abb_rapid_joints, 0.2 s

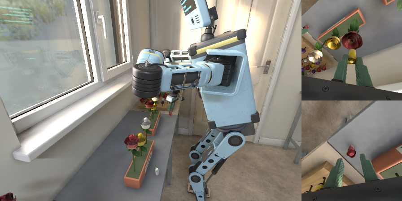R joints 111 19 -131 133 -125 69 -33, 285 -119 66, 16 -8 -98, 39 92 -1, 35. L joints 112 49 -83 135 85 -82 43, 380 138 294, 23 -22 -95, 68 73 0, 17. Torso joints 465. Base. Camera 135 946 590, 26 -89 -39, -96 -27 -3
T_ROB_R: MoveAbsJ [111.0,18.8,-131.0,133.2,-124.6,69.2,-33.1], vmax, fine, tool0;
T_ROB_R: g_MoveTo 35.1;
T_ROB_L: MoveAbsJ [112.0,49.5,-83.1,135.1,85.1,-81.5,43.3], vmax, fine, tool0;
T_ROB_L: g_MoveTo 17.5;
Set_torso [464.8];
Set_base [0.0,0.0,0.0];

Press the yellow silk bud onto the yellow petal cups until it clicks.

T_ROB_R: MoveAbsJ [110.9,18.8,-131.0,133.1,-124.7,69.1,-33.2], vmax, fine, tool0;
T_ROB_L: MoveAbsJ [109.7,40.8,-84.8,133.7,78.5,-81.1,52.2], vmax, fine, tool0;
T_ROB_L: g_MoveTo 7.7;
Set_base [0.1,-0.1,0.0];
